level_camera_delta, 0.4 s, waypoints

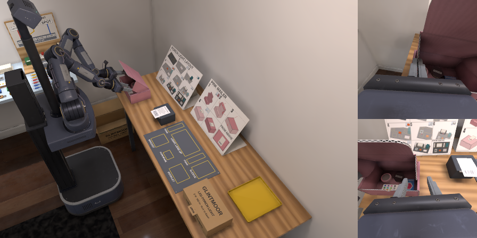R -337 1326 1525, 73 55 41, 52 -6 -85, 51. L -402 1358 1733, 82 31 47, 51 -5 -86, 2. Base. Camera 1485, 1 73 68, 100 -1 0

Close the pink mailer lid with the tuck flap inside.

R495474474476472503519 L500501500500500500498 B500500500
